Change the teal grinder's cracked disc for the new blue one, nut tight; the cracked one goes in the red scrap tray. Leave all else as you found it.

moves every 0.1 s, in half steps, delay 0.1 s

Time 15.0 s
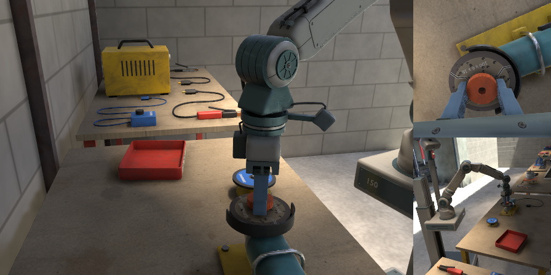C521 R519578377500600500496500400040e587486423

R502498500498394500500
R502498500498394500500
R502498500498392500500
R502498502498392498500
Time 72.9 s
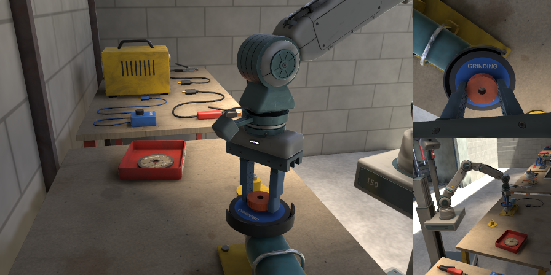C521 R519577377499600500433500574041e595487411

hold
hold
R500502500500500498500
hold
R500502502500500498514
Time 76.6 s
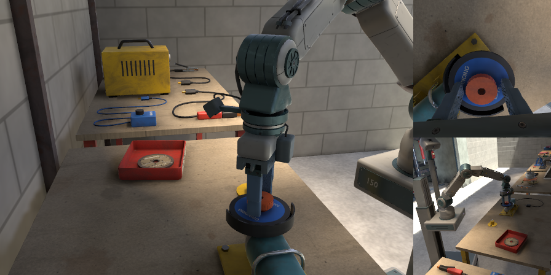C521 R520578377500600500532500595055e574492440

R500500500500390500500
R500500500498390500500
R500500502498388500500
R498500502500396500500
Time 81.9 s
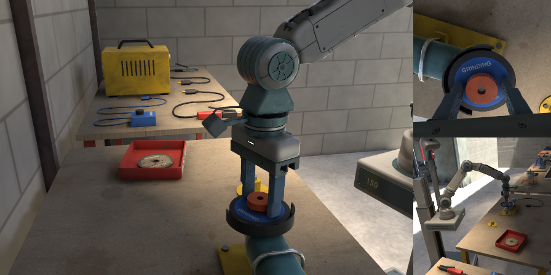C521 R520578378500600500448500586055e596488408

R498500500500454500500
R500500500500414500500
R502498500498394500500
R502498500498390500500
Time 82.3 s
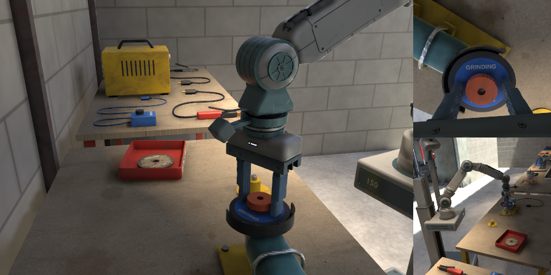C521 R519578378500600500423500564055e595488410

R500500500500390500500
R500500500500390500500
R500500500498392500500
R500498500498392500500
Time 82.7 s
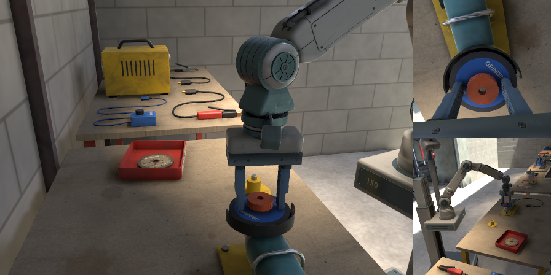C521 R520578377500600500401500487055e592487415

R498500500500390500500
R498500500500390500500
R500500500498392500500e481500528
R502500500498392500500
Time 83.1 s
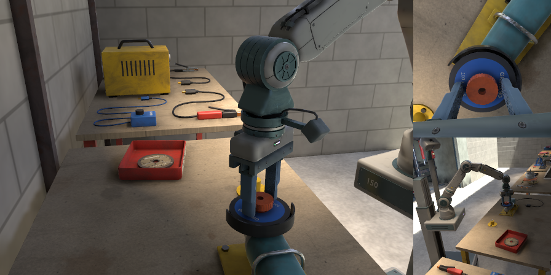C521 R519578377500600500442500419055e589486420

R500500500500392500500
R500500500500390500500
R500500500498390500500
R500500502498392500500
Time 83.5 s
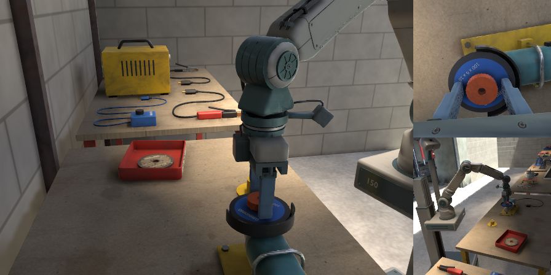C521 R520578377500600500519500402055e586487425

R500500500500392500500
R500500500500390500500
R500500500500390500500
R500500500498392500500
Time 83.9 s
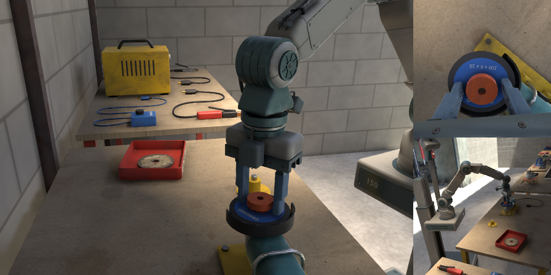C521 R520578377500600500585500447055e582487429

R500500500498392500500
R500500502500390502500
R500498500500390502500e479510527
R500498500498392500500
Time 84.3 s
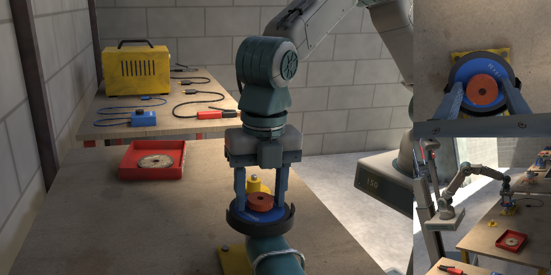C521 R519578378500600500597500526055e579489434

R500500502498392500500
R500500500500390500500
R500500498500390500500
R500500500500392500500
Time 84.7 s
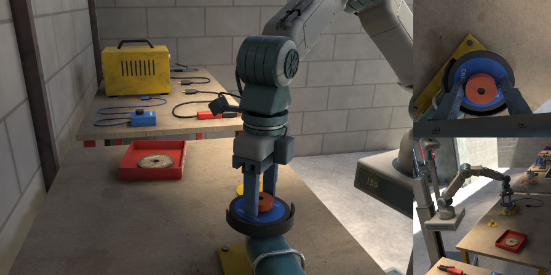C521 R520578378500600500547500588055e574492440

R500500500498392500500
R500500500498398500500
R500500500500436500500
hold
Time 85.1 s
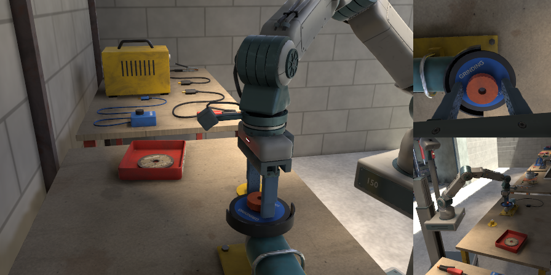C521 R519578377500600500470500595055e570495445

hold
R500500500500500500460
R500500502500500500460
R500500500500500500460
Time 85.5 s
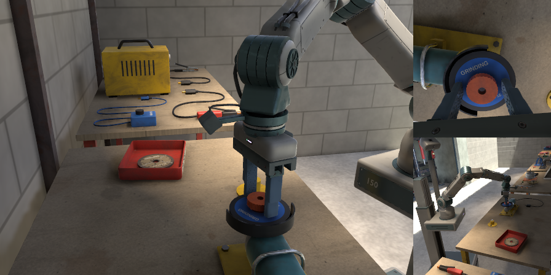C521 R520578377500600500461500592050e569496445

R500500500500500500490
R500500500500508500490
R500500500500544500490
R500502500500584500500
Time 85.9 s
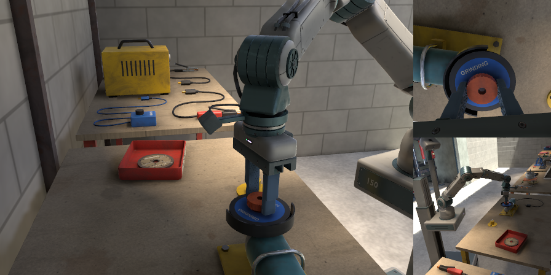C521 R520578377500600500463500593040e570496445

R500502500500602500500
R500502500500606500500
R500502500500606500500
R500502500502606500500
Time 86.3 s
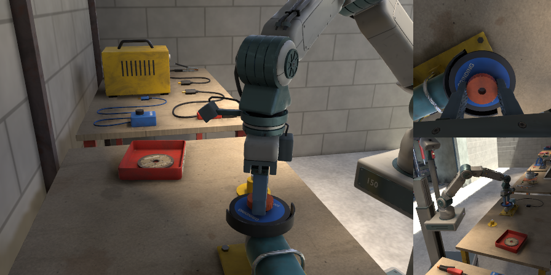C521 R519578377500600500531500595040e574492441

R500502500502606500500e514490482
R500502500502604498500
R500502500500604498500
R500502500500606498500
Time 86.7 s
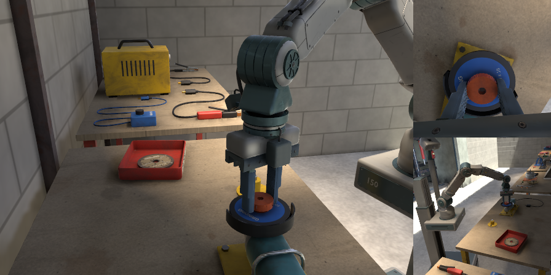C521 R519578377500600500589500545040e577489436

R500502500502606498500
R500502500502606498500
R500502500500606498500
R500502500500606498500
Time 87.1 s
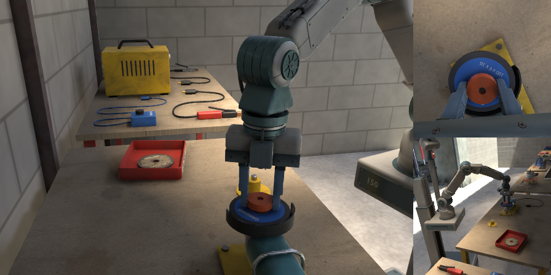C521 R519578377500600500595500468040e581488431

R500502500500604498500
R500502500500604498500
R500502500500606500500
R500502500500606500500
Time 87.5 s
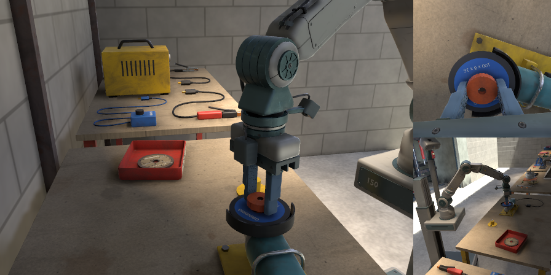C521 R519578377500600500545500411040e585487426

R500502500500606500500
R500502500502606500500
R500502502502606498500
R500502502502606498500
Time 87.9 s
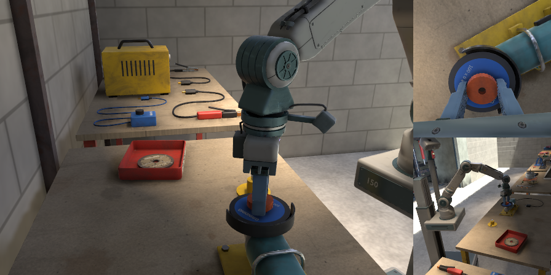C521 R519578377500600500467500405040e588486421

R500502502502606498500
R500502502502606498500
R500502502502604498500e508504482
R500502502502604498500
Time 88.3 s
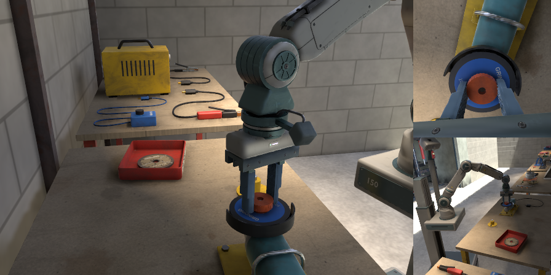C521 R519578377500600499410499457040e591486417

R500502502502606498500
R500502502502600498500
R500502502500562498500
R500502502500524498500
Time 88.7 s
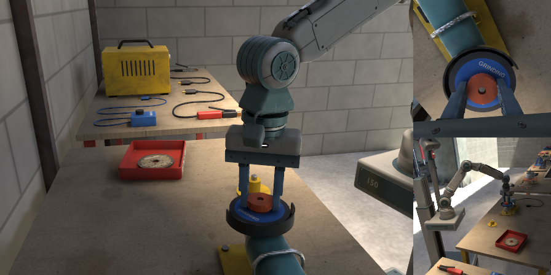C521 R519578377499600500405500531040e594487412

R500502500
hold
R500502500500510500500
R500502500500538500500
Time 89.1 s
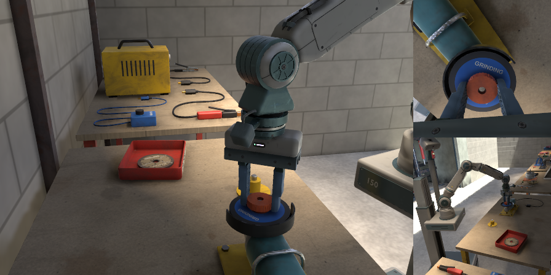C521 R520578378500600500408500539041e594487412

R500502500500568500500
R500502500500582500500
R500502500502578498500
R500502500500548498490
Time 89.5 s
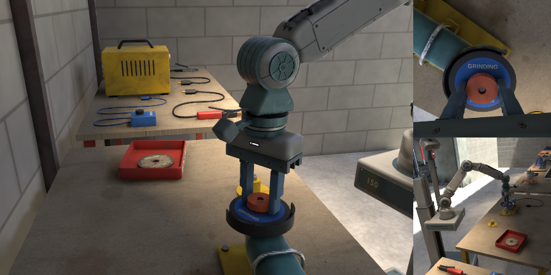C521 R520578378500600500431500572041e595487409

R498502500500520500490
R500502502500508500490
R500502502500504500500
hold
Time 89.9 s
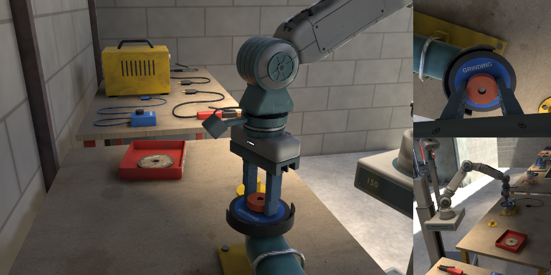C521 R520578377500600500447500585041e596488408

hold
hold
R500502500500502500525
hold
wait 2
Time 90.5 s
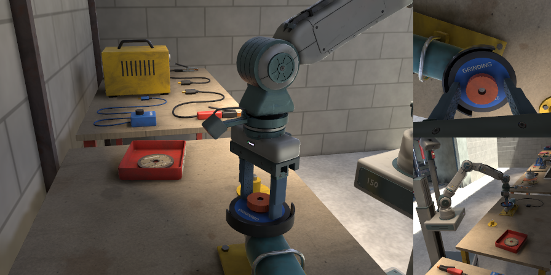C521 R520579377500600500447500585066e596488408

R500486500496500500500
R498464498492500502500
R498448498480500508540
R498446496462500513540
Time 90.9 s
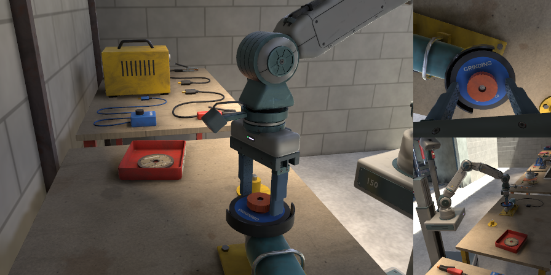C521 R519575377499600497448502585066e597487409

R500448498450500515540
R502450504448500515540
R504454510448500515540
R506456516448500515540
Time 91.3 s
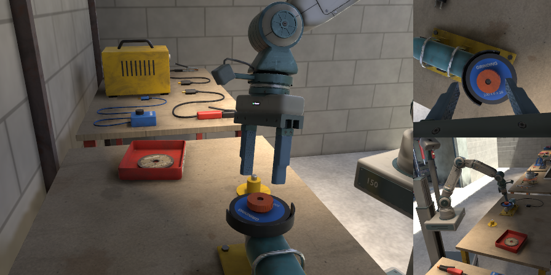C521 R519564377489593465446524581066e603477424

R505458522448500515539
R507460524448500515500
R506470520460500513500
R502484510480500508500
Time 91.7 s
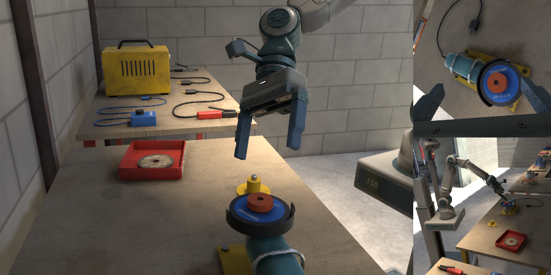C521 R521555382479571433442547567110e608471439

hold
R500500498500500500500
hold
hold
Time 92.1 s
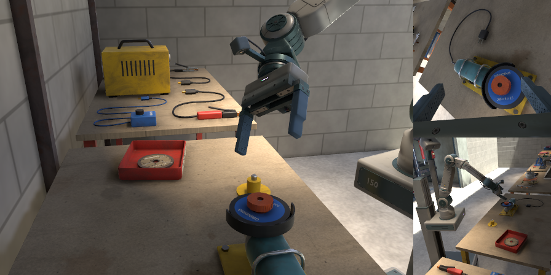C521 R521553383477564427441550563110e609471441

hold
hold
hold
hold
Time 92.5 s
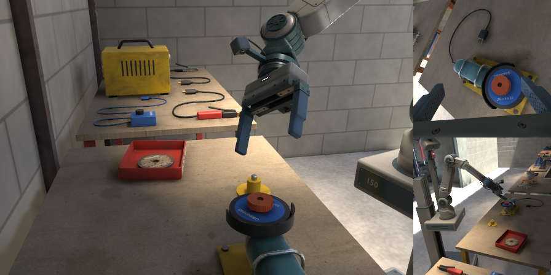C521 R521553383477564427441550563110e609471441

hold
hold
hold
hold
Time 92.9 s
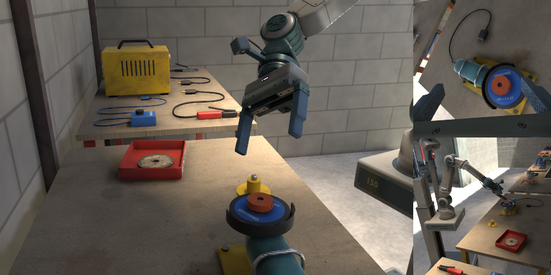C521 R521553383477564427441550563110e609471441

done
